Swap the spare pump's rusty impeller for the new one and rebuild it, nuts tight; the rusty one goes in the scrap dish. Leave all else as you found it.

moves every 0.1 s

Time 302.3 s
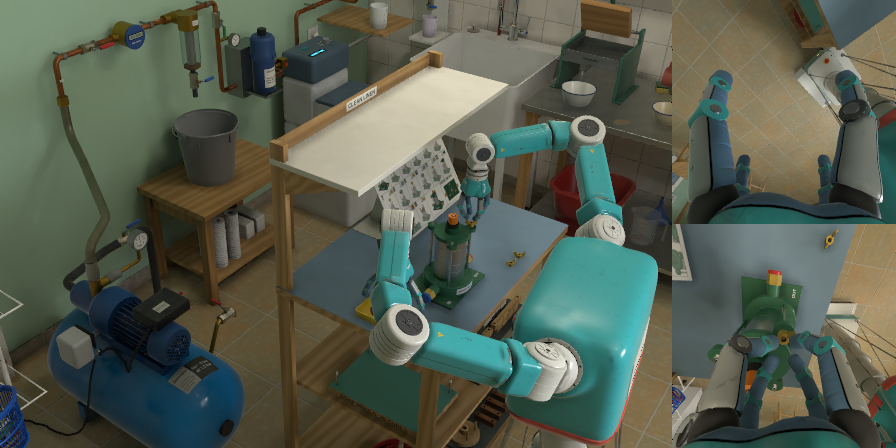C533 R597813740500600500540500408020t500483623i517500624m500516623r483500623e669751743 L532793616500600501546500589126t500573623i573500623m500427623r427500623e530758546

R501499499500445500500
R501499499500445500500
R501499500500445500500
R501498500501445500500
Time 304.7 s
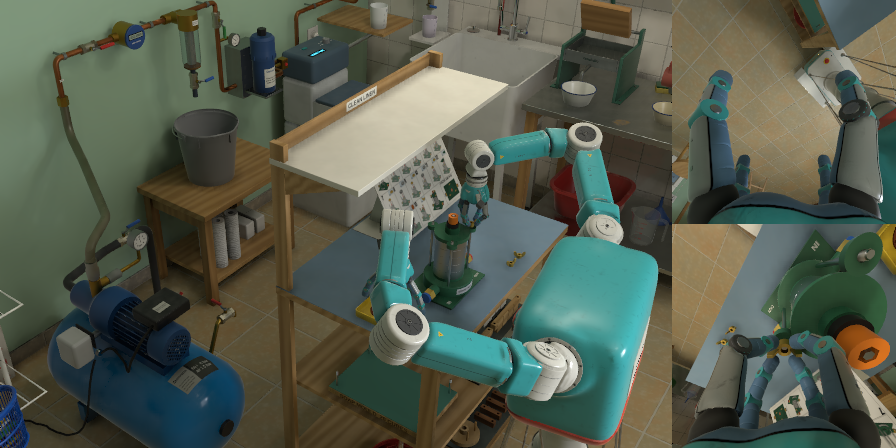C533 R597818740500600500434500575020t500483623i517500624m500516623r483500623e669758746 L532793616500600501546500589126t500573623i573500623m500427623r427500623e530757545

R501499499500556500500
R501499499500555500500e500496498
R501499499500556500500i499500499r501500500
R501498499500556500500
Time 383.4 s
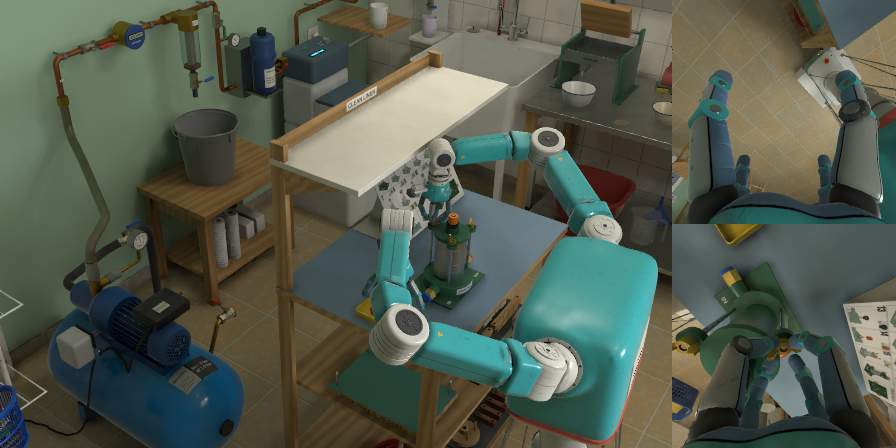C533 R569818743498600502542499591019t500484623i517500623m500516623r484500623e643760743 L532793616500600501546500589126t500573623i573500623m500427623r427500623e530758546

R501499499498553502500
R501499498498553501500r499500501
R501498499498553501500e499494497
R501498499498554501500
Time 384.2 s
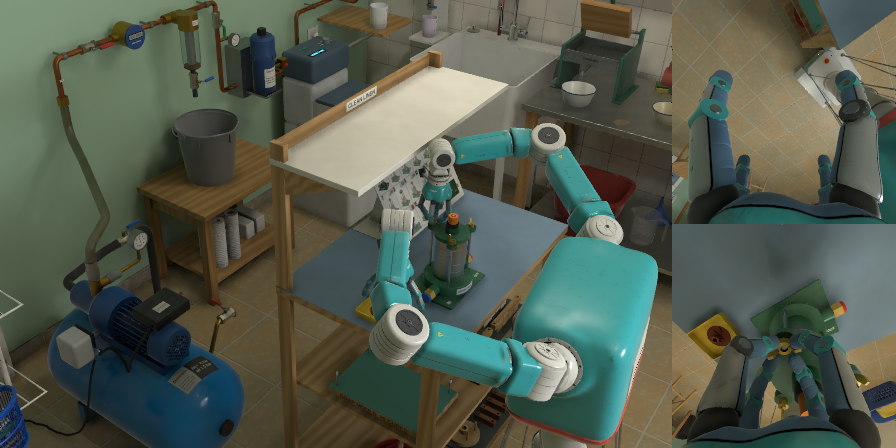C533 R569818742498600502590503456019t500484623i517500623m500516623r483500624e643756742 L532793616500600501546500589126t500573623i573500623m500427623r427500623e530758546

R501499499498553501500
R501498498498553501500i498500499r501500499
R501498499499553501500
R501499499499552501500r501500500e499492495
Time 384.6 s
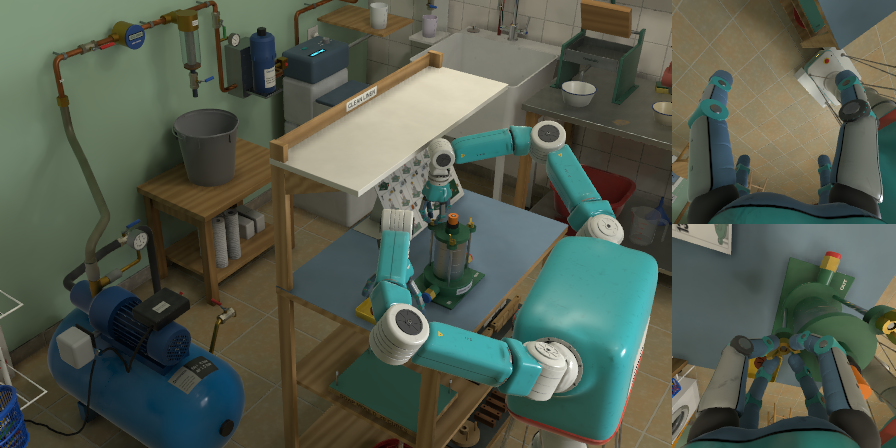C533 R569818742498600502541502409018t500484623i517500623m500516623r483500623e643753740 L532793616500600501546500589126t500573623i573500623m500427623r427500623e530757545

R501499499498553502500
R501498499498554502500
R501498499498553501500i498500500r501500500
R500499499498553501500
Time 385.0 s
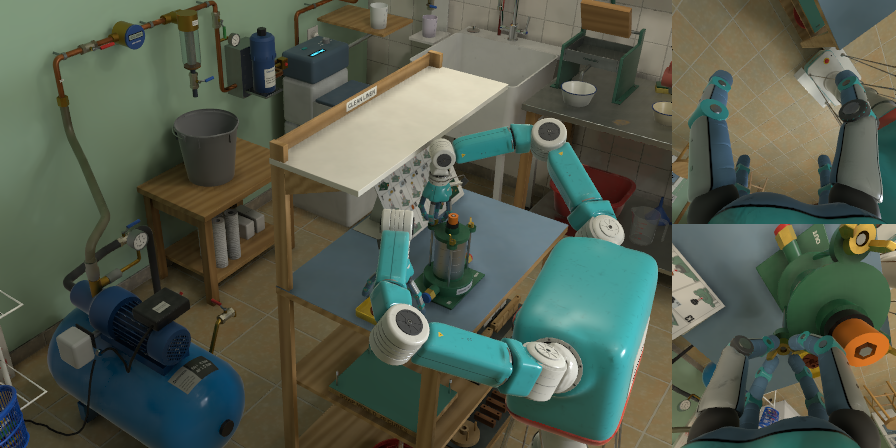C533 R569819742497600502455500411019t500484623i516500623m500516623r482500624e643751739 L532793616500600500546500589126t500573623i573500623m500427623r427500623e530758546

R500499499498553501500r502500499
R501496498498548501500e497490494
R501488499500523500500i501500500e499490494
R501481499501494500500r502500499
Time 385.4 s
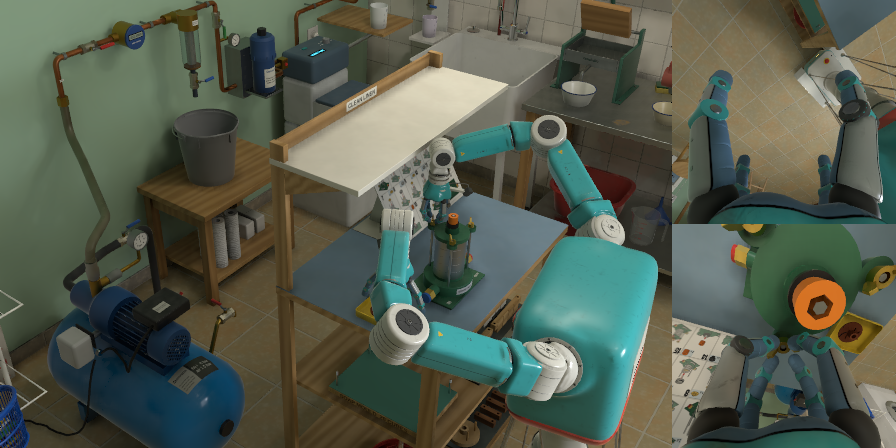C533 R569817742497600502412499452019t500484623i515500623m500516623r483500623e642747737 L532793616500600501546500589126t500573623i573500623m500427623r427500623e530757546

R501485500501469500500
R501493500502453499500i501500500
R501498500502446499500r499500500
R501499500502445499500
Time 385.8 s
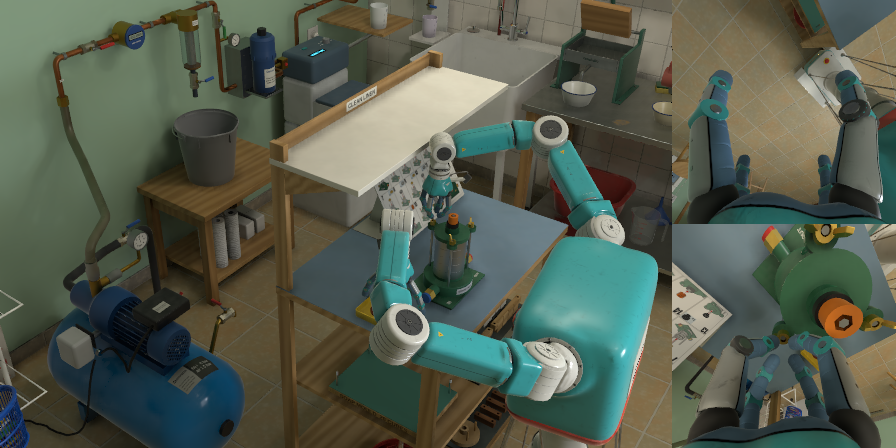C533 R569813742497600502447500415019t500484623i516500623m500516623r484500623e643749738 L532793616500600501546500589126t500573623i573500623m500427623r427500623e530757545

R501499500502446499500
R501499499502445499500e500504502
R501499499502445499500
R501498499502446499500
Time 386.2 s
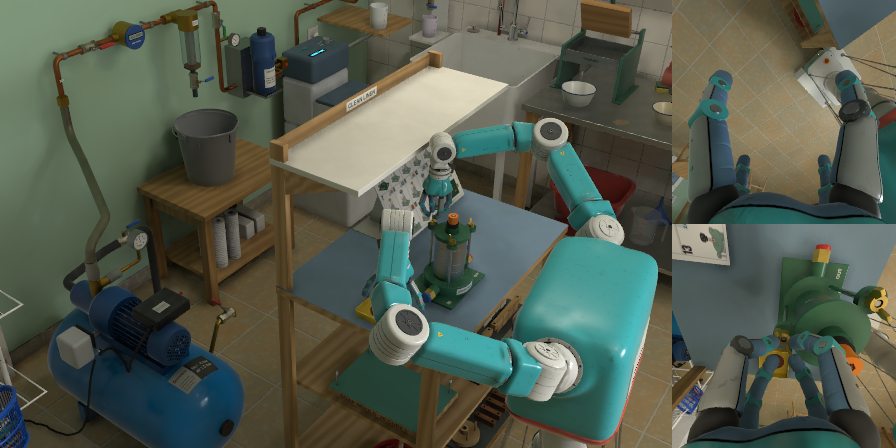C533 R569813742497600502535503406019t500484623i516500623m500516623r483500623e644751739 L532793616500600501546500589126t500573623i573500623m500427623r427500623e530758546

R501498500502445499500
R501499501502445499500
R501499500502446499500
R501498499502446499500e500503502
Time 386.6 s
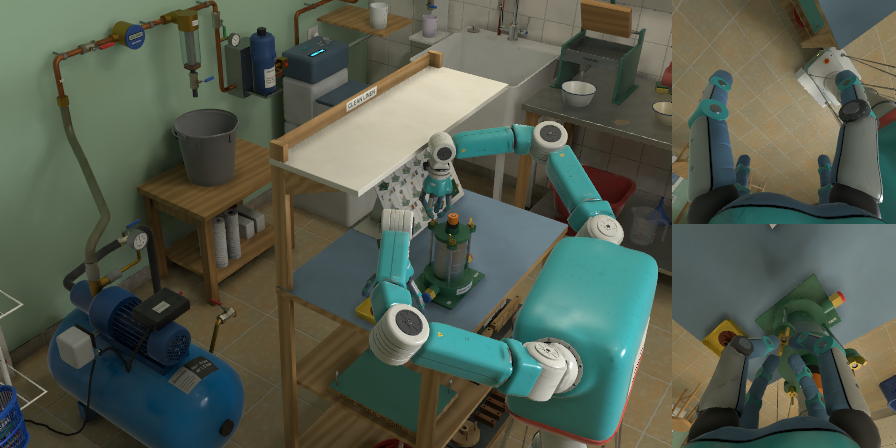C533 R569813742497600502592503462019t500484623i516500623m500516623r483500623e644755741 L532793616500600501546500589126t500573623i573500623m500427623r427500623e530758546

R501498499502445499500
R501498500502445499500
R501500500502445499500
R501499500502445499500
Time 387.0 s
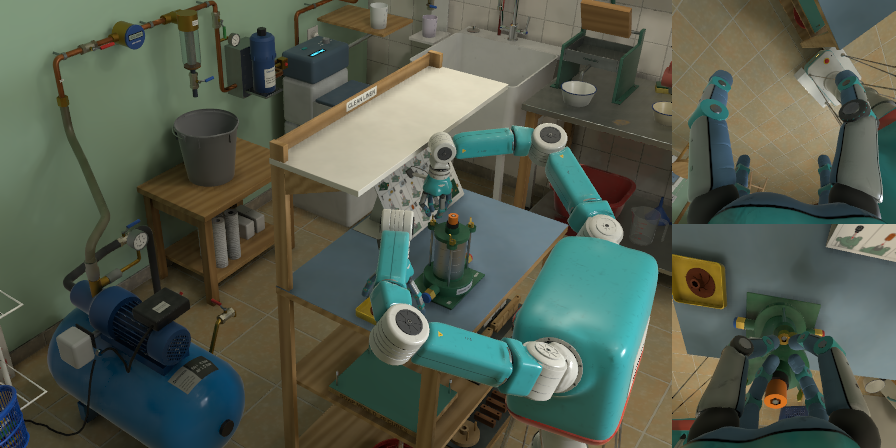C533 R569813742497600502591501541019t500484623i516500623m500516623r483500623e644757742 L532793616500600501546500589126t500573623i573500623m500427623r427500623e530757545

R501498499502445499500e501503501
R501498499502445499500
R501498499502445499500
R501499500502445499500
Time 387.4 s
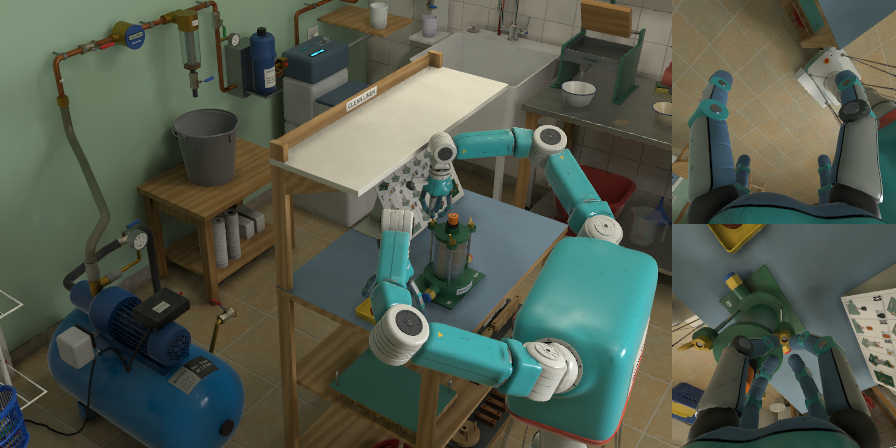C533 R569813742497600502531499595019t500484623i516500623m500516623r483500623e644759743 L532793616500600501546500589126t500573623i573500623m500427623r427500623e530758546

R501499500502446499500e500502501
R501499500502446499500
R501498499502445499500
R501500500502448498500
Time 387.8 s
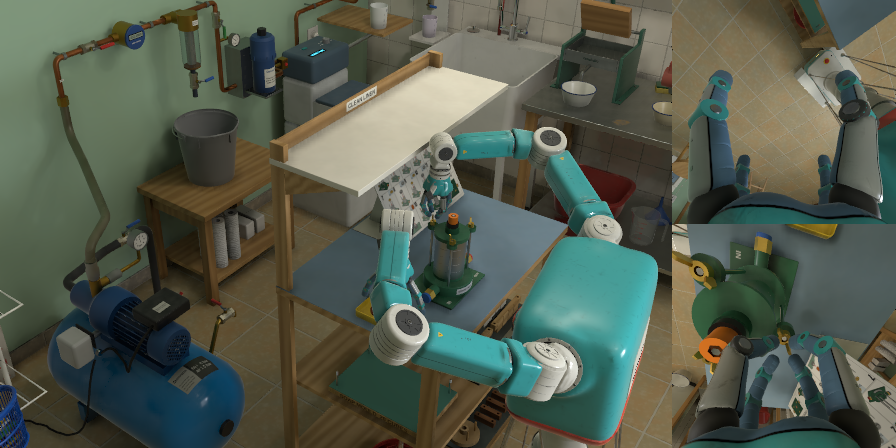C533 R569813742497600502452496588019t500484623i516500623m500516623r483500623e644760744 L532793616500600501546500589126t500573623i573500623m500427623r427500623e530757546

R500509500501468499500
R500517499
R501512499500498500500
hold
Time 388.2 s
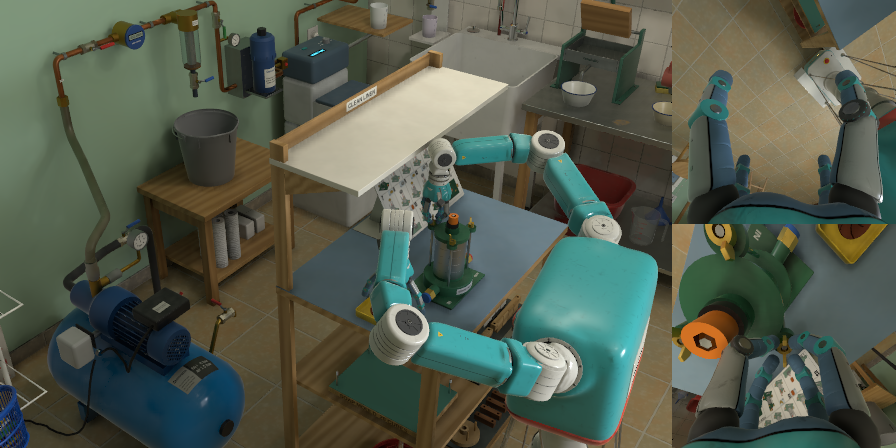C533 R569819742497600502429497570019t500484623i516500623m500516623r483500623e644763745 L532793616500600500546500589126t500573623i573500623m500427623r427500623e530758546

Rt500499500
hold
hold
hold
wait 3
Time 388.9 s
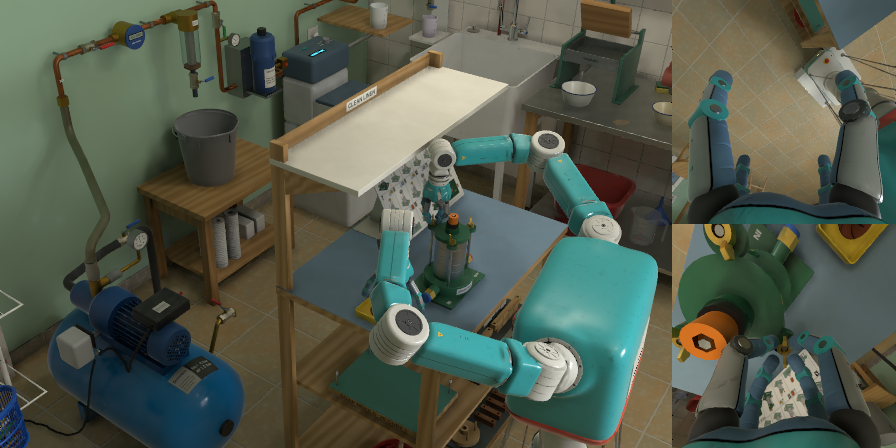C533 R569819742497600502429497570019t500484623i516500623m500516623r483500623e644763745 L532793616500600501546500589126t500573623i573500623m500427623r427500623e530758546

R502498500499523501500
R502498500499546501500t500499499e501494498
R501498499498555501500
R501499499498556501500t500501500
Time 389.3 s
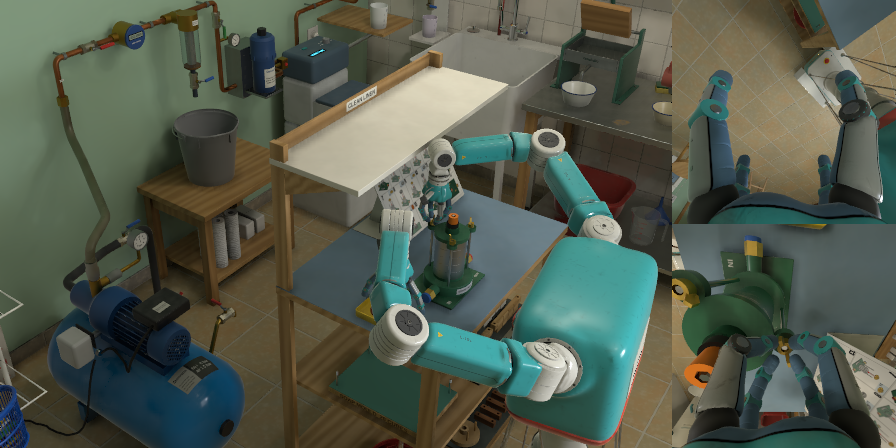C533 R569818742497600502476497597021t500483623i516500623m500517624r483500623e644762744 L532793616500600501546500589126t500573623i573500623m500427623r427500623e530758546

R502499500498556501500
R502499500498556501500t500500501i499500500m500497499r501500500e500494498
R502499500498556502500i500500501m500500499
R501498499499556502500
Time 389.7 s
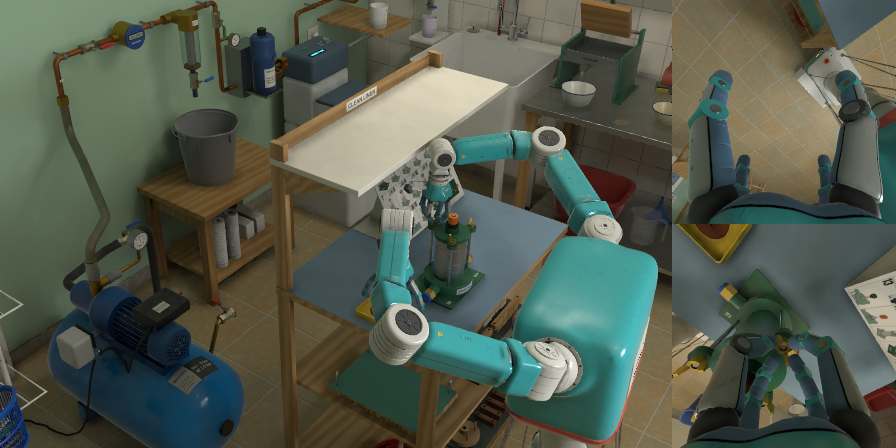C533 R569818743497600502564500577020t500482624i516500623m500516623r486500622e644760744 L532793616500600500546500589126t500573623i573500623m500427623r427500623e530757545

R501499498498556501500i501500500r499500501
R501498498498556501500t500501499r497500501e499494497
R501498499498556501500t500501499
R501498499498556501500m500499501
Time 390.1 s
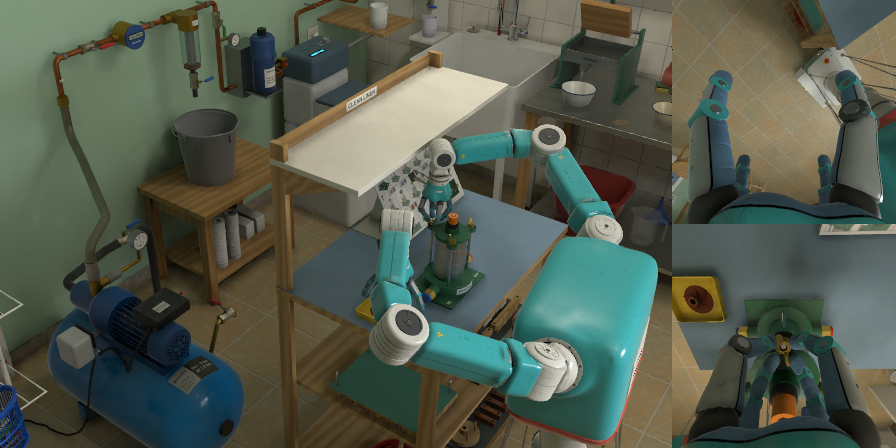C533 R569818742498600502599502515021t500483623i517500623m500517623r484500623e644758743 L532793616500600500546500589126t500573623i573500623m500427623r427500623e530758546

R500498499499556501500t500502499
R501498499499555501500e499493497
R501498500498556502500
R501498500498556502500
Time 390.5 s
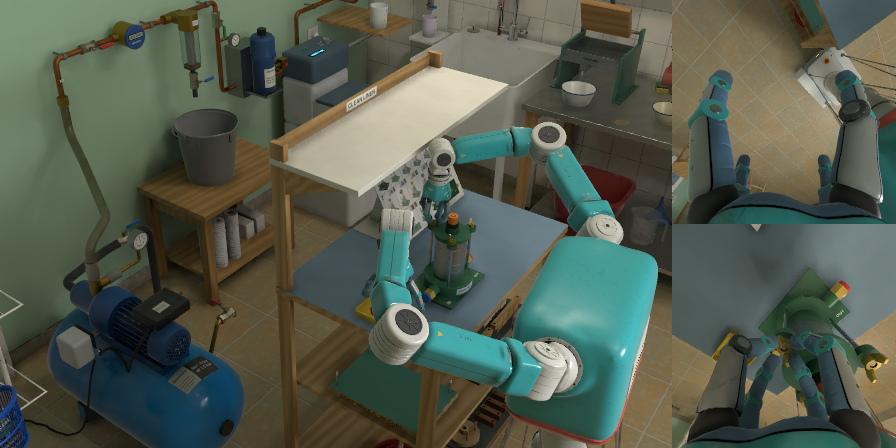C533 R569818743497600501570503429019t500484623i517500623m500516624r484500623e644755741 L532793616500600500546500589126t500573623i573500623m500427623r427500623e530757545

R501499498498556501500
R501498499498556501500t500501500e498492495
R501499500498556501500m500501499
R501498499499556501500
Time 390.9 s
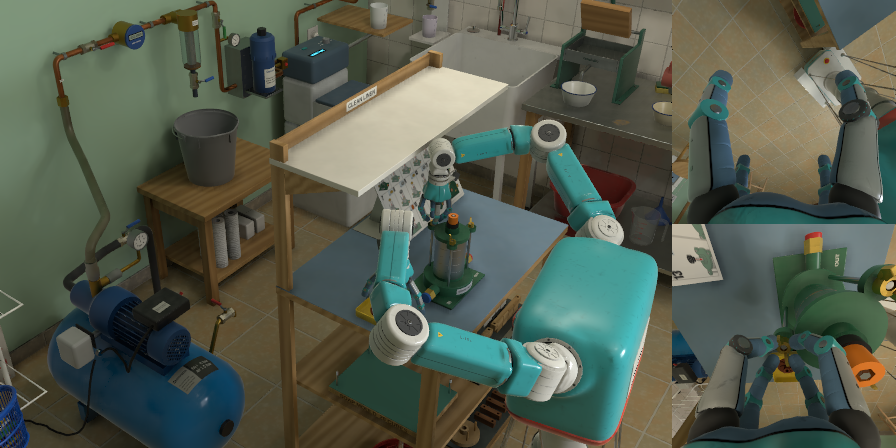C533 R569818743497600502505502400019t500484623i517500623m500516624r484500623e643753740 L532793616500600500546500589126t500573623i573500623m500427623r427500623e530758546

R501498499498556501500
R501499499498556501500
R501499499498555501500e498491495
R501497498498550501500
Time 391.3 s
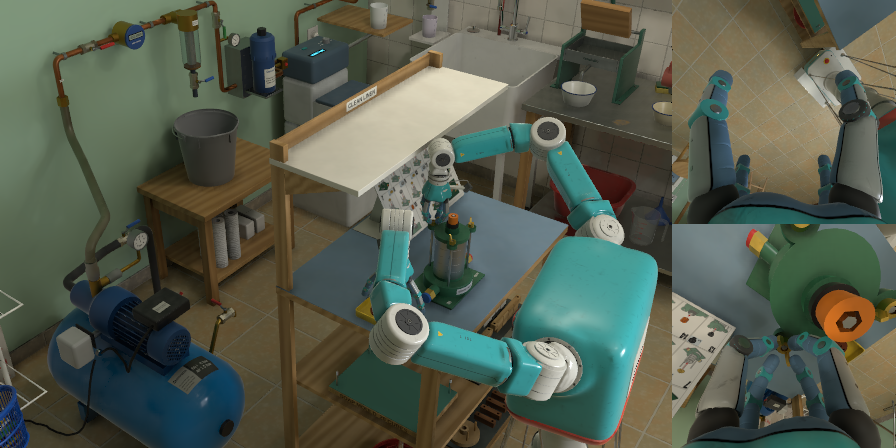C533 R569818743498600502423499436020t500484623i516500623m500517623r484500623e642750738 L532793616500600500546500589126t500573623i573500623m500427623r427500623e530757546

R501488498500525501500t500501500m500499500
R501481499500495500500
R501484499501469500500
R501493500502453499500t500499500
